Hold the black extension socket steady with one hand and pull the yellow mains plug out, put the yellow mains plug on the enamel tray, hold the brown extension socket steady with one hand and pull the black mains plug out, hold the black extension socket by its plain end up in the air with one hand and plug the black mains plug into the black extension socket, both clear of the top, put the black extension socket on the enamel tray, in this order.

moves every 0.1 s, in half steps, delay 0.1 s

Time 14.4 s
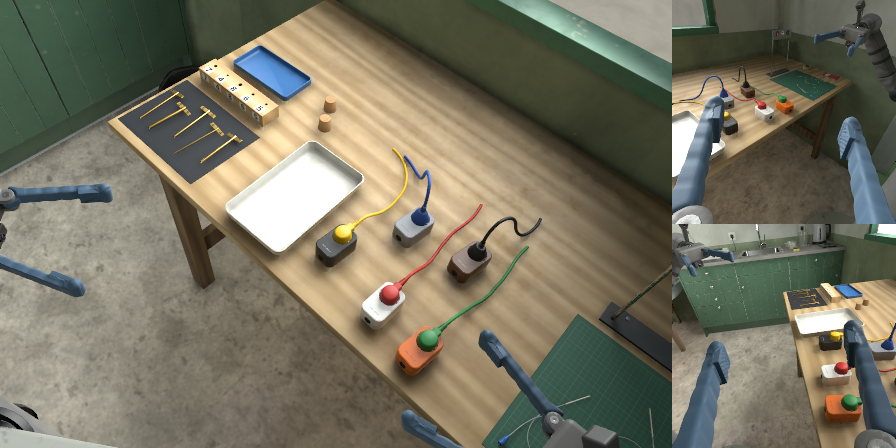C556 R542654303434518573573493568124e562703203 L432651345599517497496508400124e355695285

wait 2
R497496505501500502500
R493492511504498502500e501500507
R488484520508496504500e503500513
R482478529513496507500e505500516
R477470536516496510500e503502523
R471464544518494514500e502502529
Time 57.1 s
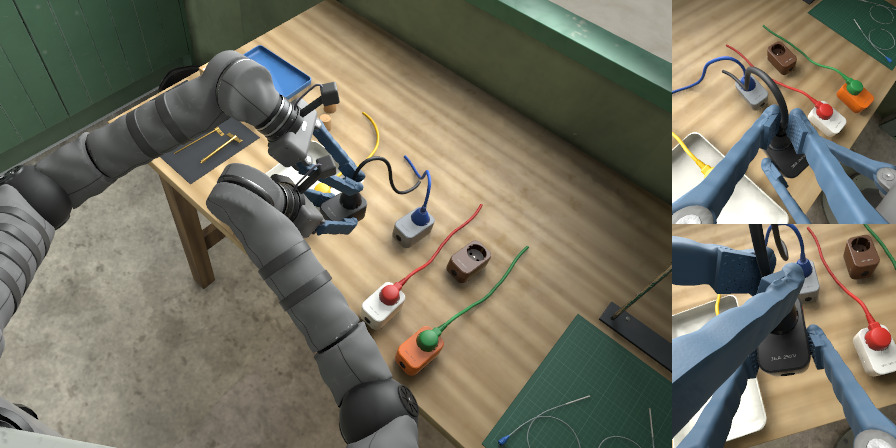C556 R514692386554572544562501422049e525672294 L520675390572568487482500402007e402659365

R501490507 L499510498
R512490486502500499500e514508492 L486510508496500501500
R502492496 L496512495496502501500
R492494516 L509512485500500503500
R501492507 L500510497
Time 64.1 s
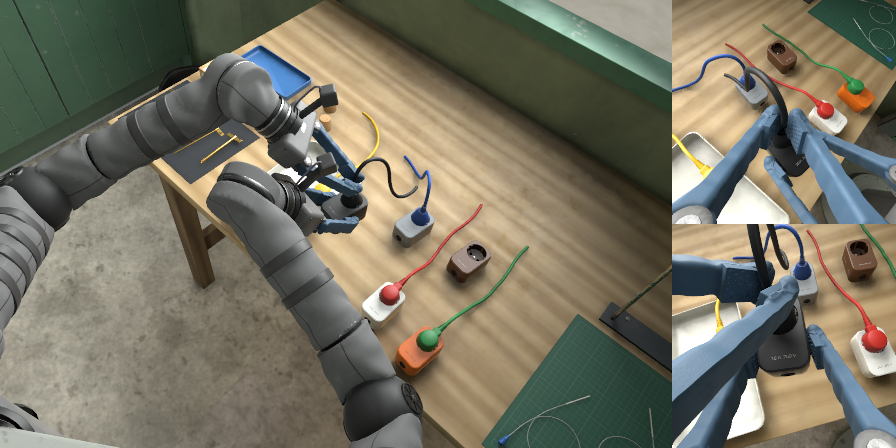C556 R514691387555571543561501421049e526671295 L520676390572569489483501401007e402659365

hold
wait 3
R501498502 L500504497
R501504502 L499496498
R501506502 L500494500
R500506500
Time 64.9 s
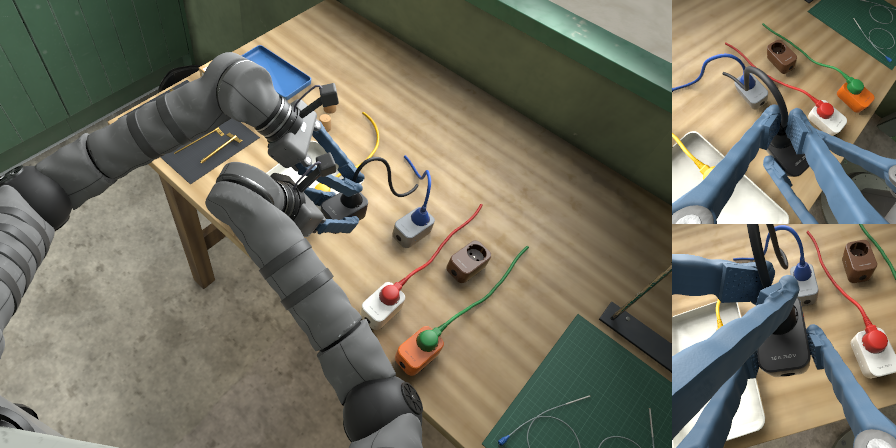C556 R514690387556571544561501421049e526671295 L520676390571569489483501401007e402659365

hold
hold
R500504500 L500498500
R500502500 L500500500500500500533
R501500502
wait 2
R500502500
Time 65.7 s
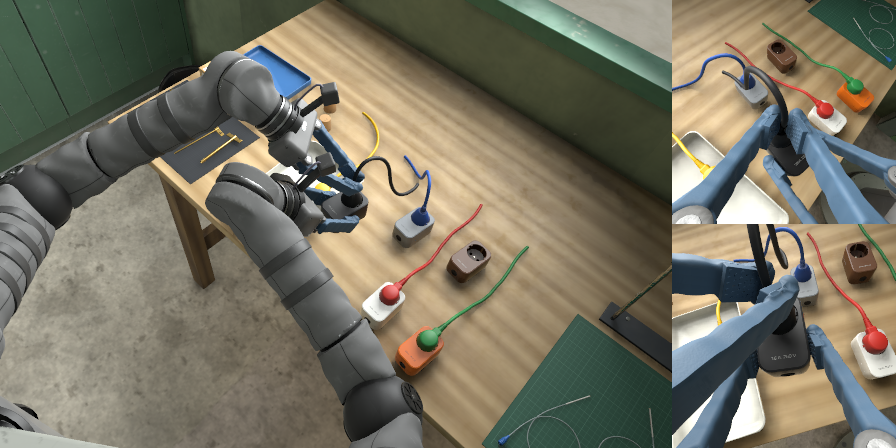C556 R515690387556571544561501421049e526670295 L521676390571569488483501401014e402659365

hold
L496498501
L480482503
L460466511
L441454526
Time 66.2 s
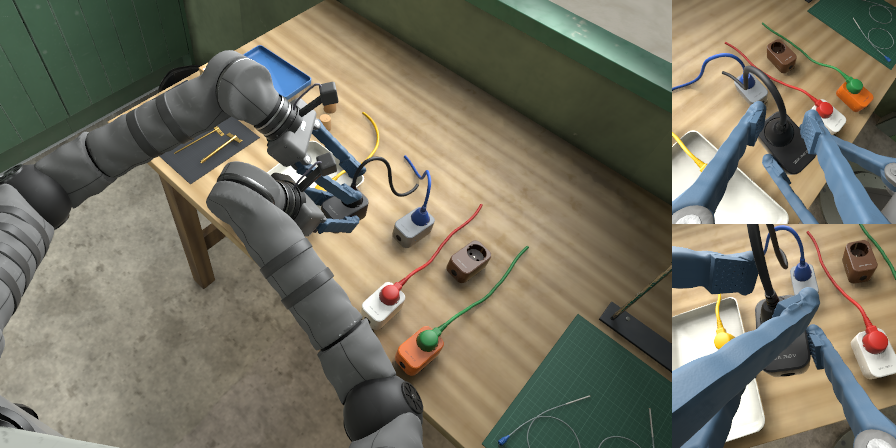C556 R515691387556571543561500421049e526670295 L519674390571569488483501401040e400657366

L434456536
L441464541
L453476534
L473486521
L487494510
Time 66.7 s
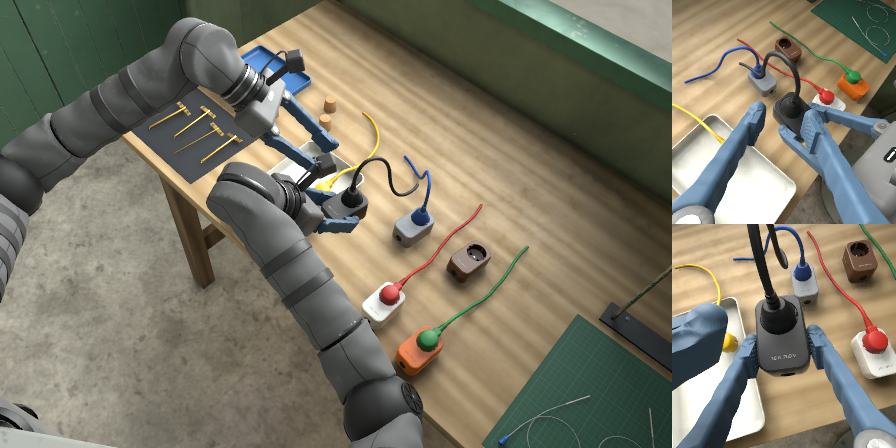C556 R515691387556571543561500421049e526670295 L507667397571569488483501401040e393652366

hold
R500498500
hold
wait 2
R489502506500490500500 L476496514500494500500
R478506515500482500500 L448490528500486503500
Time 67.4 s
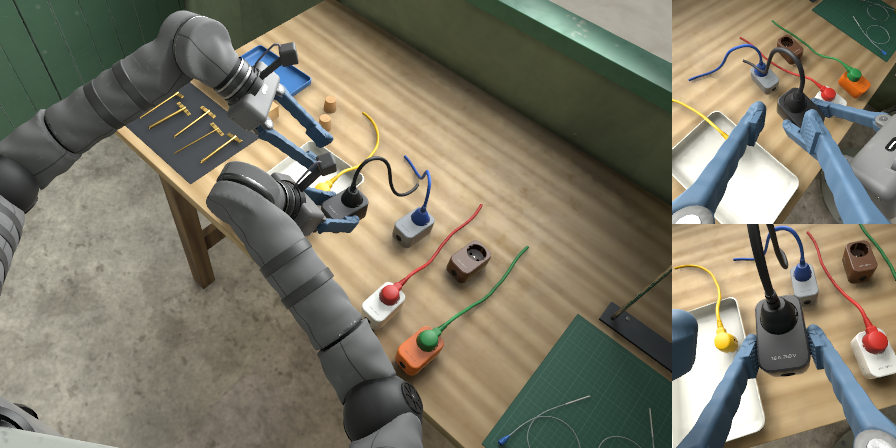C556 R514691387555571544562500422049e526670295 L505666399571569489484501401040e392652366

R466508524502470499500 L416484546500478503500e440490486
R455510530502464499500 L398478555499472506500
R451510531503460500500 L387478561499468506500
R449510532501458502500 L384476563499468506500
R449512532501456502500 L383478562499468506500
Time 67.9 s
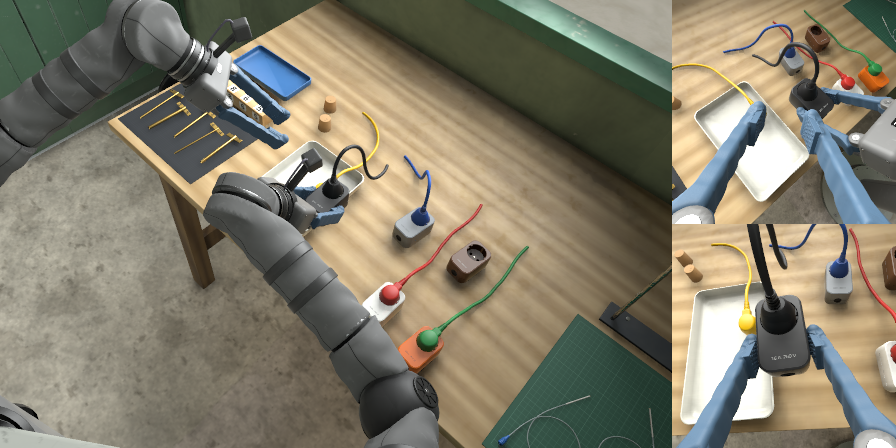C556 R505693394542570558580501440049e532667296 L483661410570572503505500400040e376647362

R450512534500456500500 L384478563499468506500
R449512532503458500500 L391480558499470506500
R448510534503458500500 L404480553499474506500
R449512532501458502500 L423484541498478504500
R449516532501458502500 L442488530500484503500
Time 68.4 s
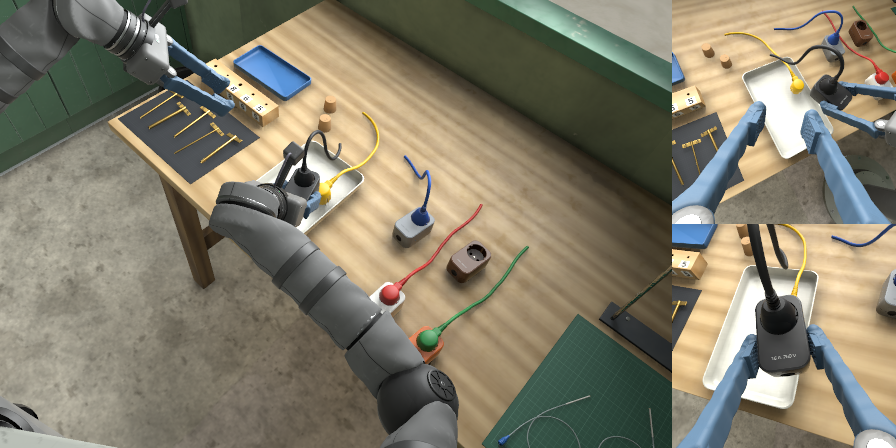C556 R495695400524569568594500466049e536664297 L462657422565574516524500403040e365642357

R449528532501458502500 L465494517
R451542528503458500500
R463562521503468500500
R477576513501480502500
R489574506
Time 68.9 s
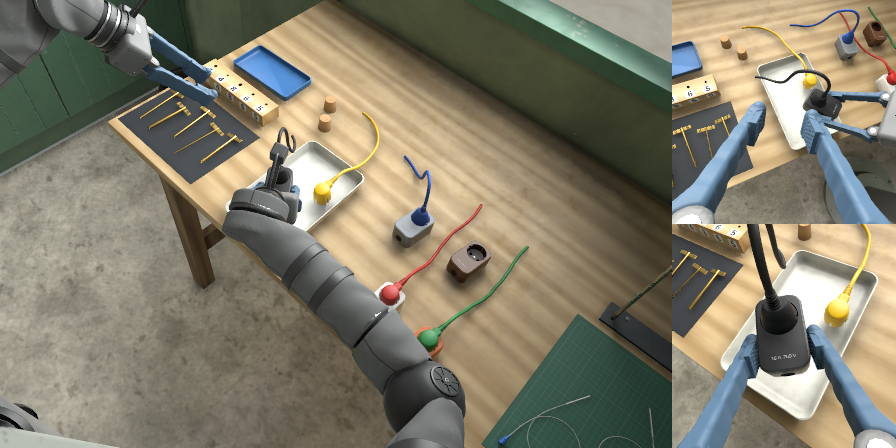C556 R485706407504569572600500494049e537664297 L456656425564574520530500404040e362640355

R496562501
R497536500
hold
hold
hold
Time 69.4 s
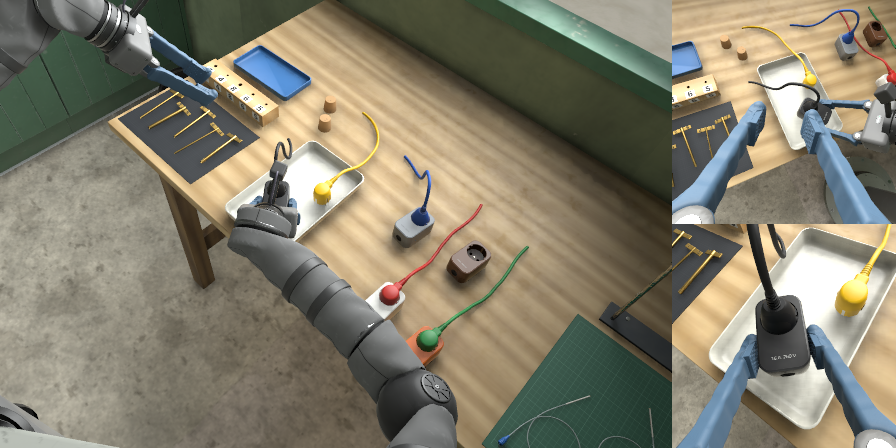C556 R484714407502569572600501496049e536666295 L456656425564574520530500404040e362640355

R502514499
R500528500
R500540500
R500538500
R500532500
R500524500500498500516
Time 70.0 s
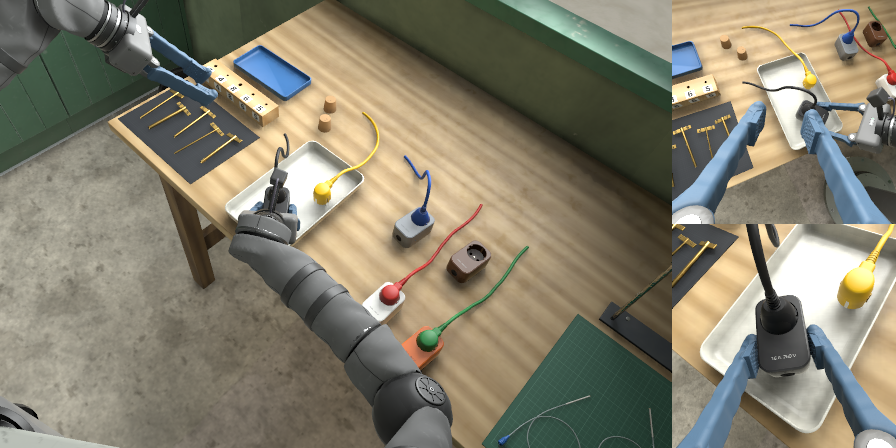C556 R484720407502569572600501496049e534668295 L456656425564574520530500404040e362640355

R500514500
hold
hold
hold
hold
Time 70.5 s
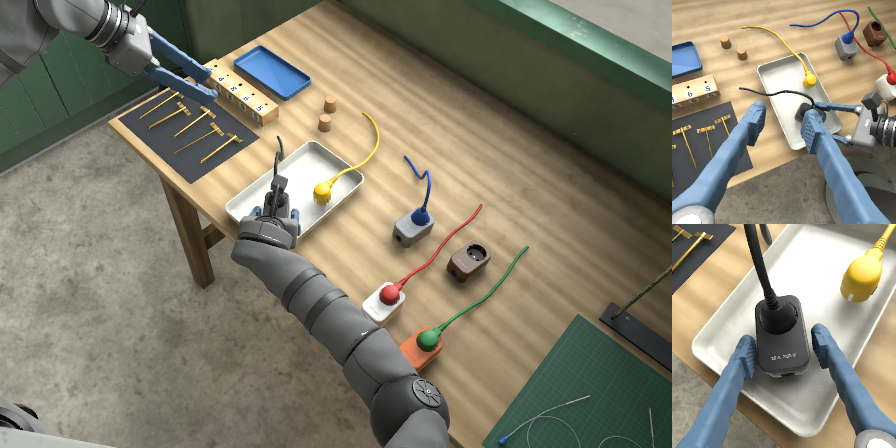C556 R484723407502569572600501497065e534669294 L456656425564574520530500404040e362640355

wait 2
R500476487
R499450473
R498422458
R496408447
R498402436
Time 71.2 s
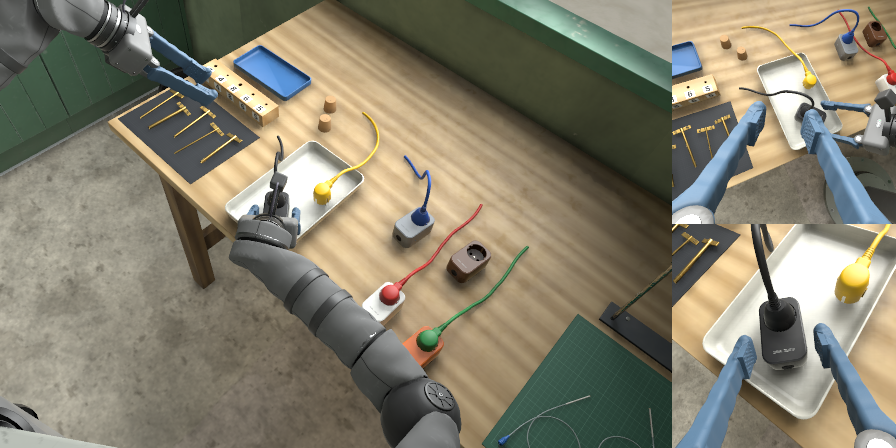C556 R484716403502569573600501496065e538669293 L456656425564574520530500404040e362640355

R497402428
R497410428
R496420434
R499436447
R499452460
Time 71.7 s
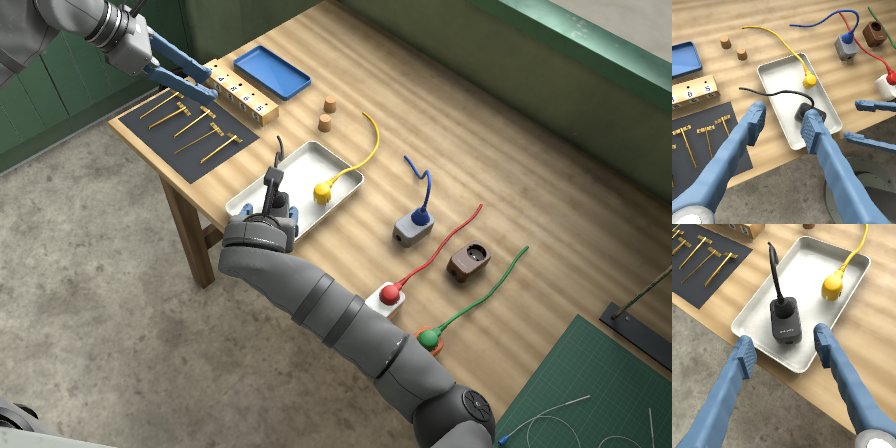C556 R483696388501569573600501497065e548667291 L456656425564574520530500404040e362640355

R500472477
hold
hold
hold
hold
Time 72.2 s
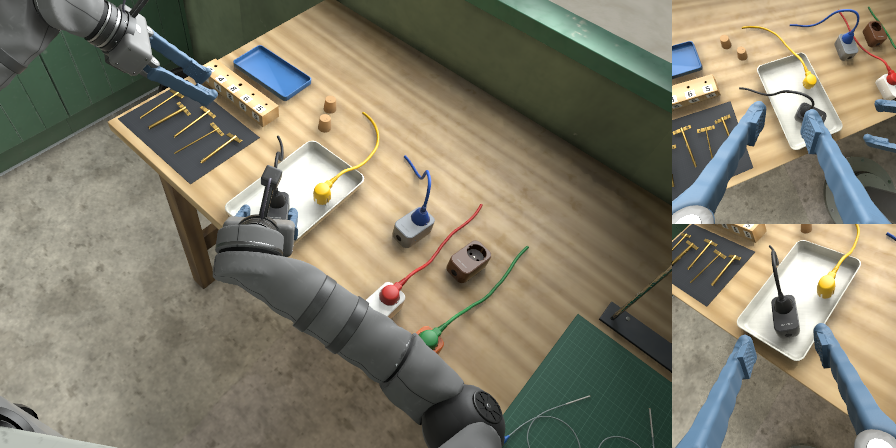C556 R483689383502569573600501497065e549666291 L456656425564574520530500404040e362640355

hold
hold
hold
hold
hold
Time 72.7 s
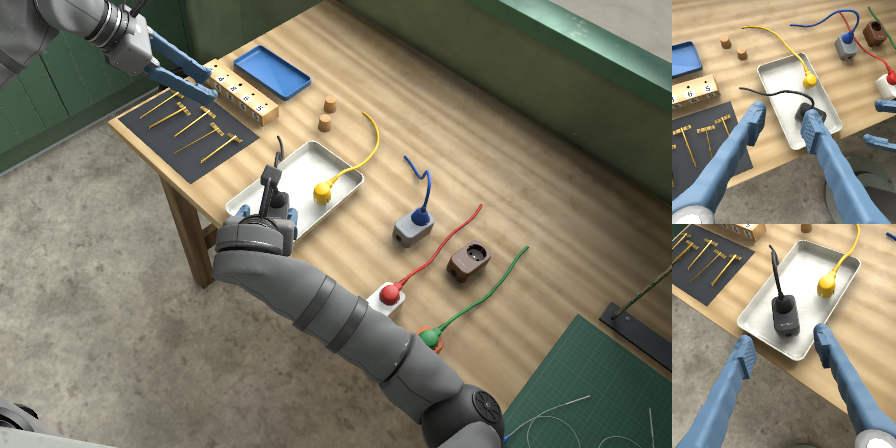C556 R483689383502569572600501496065e549666291 L456656425564574520530500404040e362640355

hold
hold
hold
hold
hold
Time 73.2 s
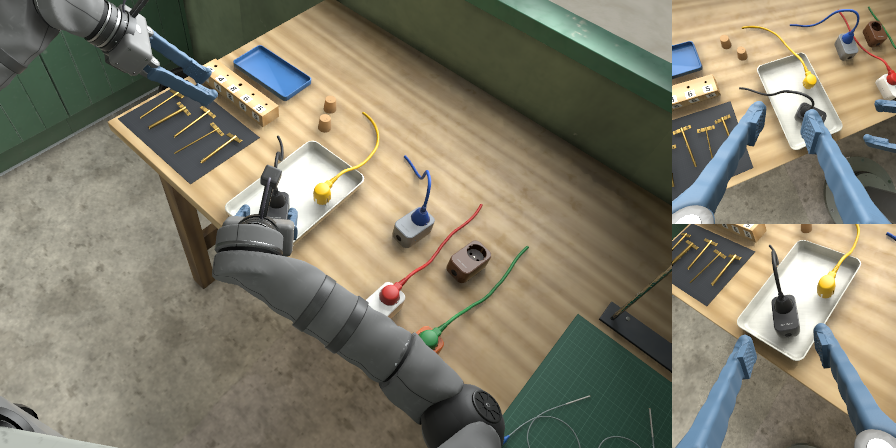C556 R483689383502569572600501496065e549666291 L456656425564574520530500404040e362640355

done
